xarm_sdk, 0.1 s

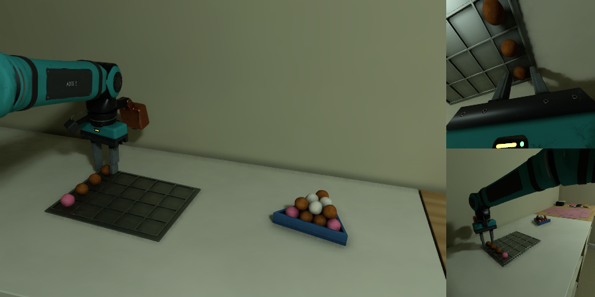R 837 342 32, 0 0 -100, -12 99 0, 39. Camera 166 -444 558, 76 50 -42, 56 -83 5
arm.set_servo_cartesian([836.6, 342.4, 31.8, -179.9, -0.1, -173.3])
arm.set_gripper_position(301)

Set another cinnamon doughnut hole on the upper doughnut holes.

arm.set_servo_cartesian([836.1, 342.3, 23.8, -180.0, 0.0, -173.3])
